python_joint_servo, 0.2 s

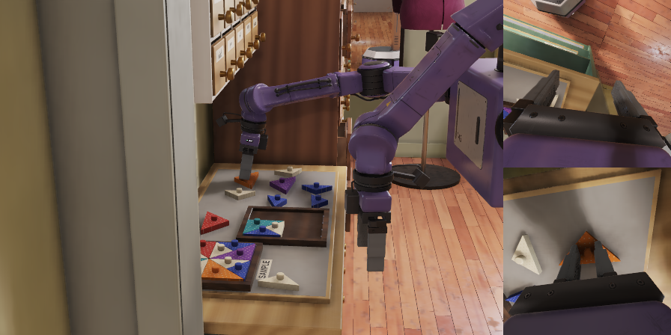R joints 80 58 93 75 -71 -90 -131, 607 -416 39, 17 -2 -99, -10 -100 1, 28. L joints 168 17 -6 129 -13 -46 21, 390 310 124, 0 0 -100, 0 100 0, 94. Torso joints 710. Base. Camera 612 1492 666, -1 -95 -31, -100 2 -2
right.servo_j([1.401, 1.015, 1.630, 1.301, -1.244, -1.563, -2.285])
right.gripper.move(0.028)
left.servo_j([2.930, 0.302, -0.110, 2.245, -0.221, -0.801, 0.372])
left.gripper.move(0.094)
torso.move(0.710)
base.move(0.000, 0.000, 0.000)

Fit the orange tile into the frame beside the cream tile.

right.servo_j([1.401, 1.014, 1.630, 1.299, -1.243, -1.562, -2.287])
right.gripper.move(0.013)
